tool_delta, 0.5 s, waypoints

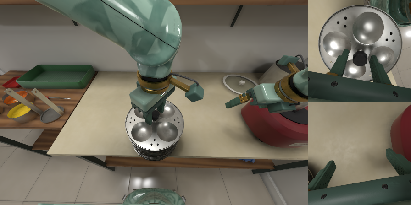R 329 287 230, 1 93 38, 100 0 -1, 110. L 2 265 175, 1 100 1, -65 1 -76, 46. Base. Camera 468, 0 77 64, 100 0 0

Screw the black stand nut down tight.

R500500500500500500501 L499501500500500512473 B500501500
